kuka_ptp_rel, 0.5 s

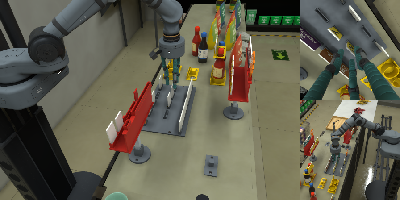R joints -9 -28 51 82 -15 55 -68, 563 290 87, 0 0 -100, -100 -1 0, 32. Torso joints 859. Base. Camera 763 -552 649, -28 75 -60, 95 29 -9

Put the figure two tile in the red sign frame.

PTP_REL {A1 0.20, A2 -0.30, A3 3.45, A4 0.23, A5 1.28, A6 -4.39, A7 1.38}
